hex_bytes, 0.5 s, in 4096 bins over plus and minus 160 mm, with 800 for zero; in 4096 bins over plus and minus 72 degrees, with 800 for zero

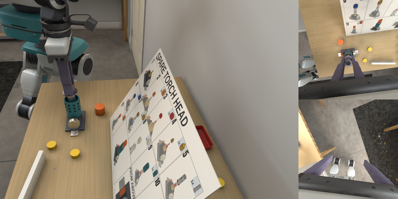R -673 268 692, 0 100 0, -95 0 32, 128. L -211 404 538, 0 100 0, 18 0 -98, 28. Base. Camera 547, 4 63 78, 100 -6 0

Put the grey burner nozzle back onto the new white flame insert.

8008008008008008000007FE803886800800800FF8800800800
